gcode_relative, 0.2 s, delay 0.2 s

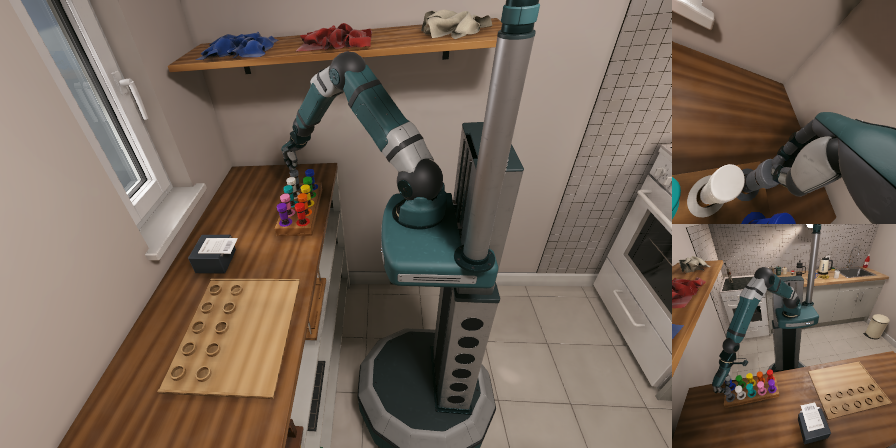R 531 -441 136, 0 0 -100, 71 -70 0, 0, tips 16 43 121, 20 53 123, 4 57 123. Base. Camera 118 817 870, 16 -76 -62, -99 -13 -10

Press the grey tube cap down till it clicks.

G91 G1 X0.0 Y0.0 Z-6.0 A0.0 B0.0 C0.0 S11.2
